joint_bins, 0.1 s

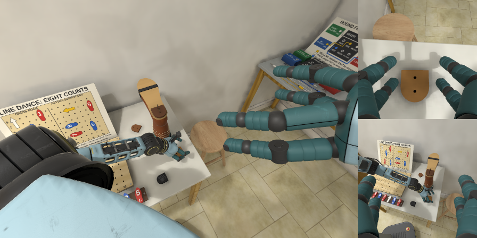R joints 76 39 -38 140 94 -71 116, 294 30 1404, 18 84 -50, 97 -23 -4, 112, tips 19 -66 131, 19 66 131, -19 66 131, -19 -66 131. L joints -8 43 -30 93 36 -25 87, 437 239 829, 57 -30 -76, -47 -88 0, 59, tips 19 38 131, 19 -37 131, -19 -37 131, -19 37 131. Torso joints 872. Base. Camera 115 41 1564, 51 33 -80, 55 -84 0

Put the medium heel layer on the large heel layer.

128 128 128 128 128 128 128 255 128 128 128 128 128 128 128 128 128 128 128 128 130 126 125 123 130 131 125 130 128 134 129 128 119 129 128 119 129 128 137 129 128 128 128 128
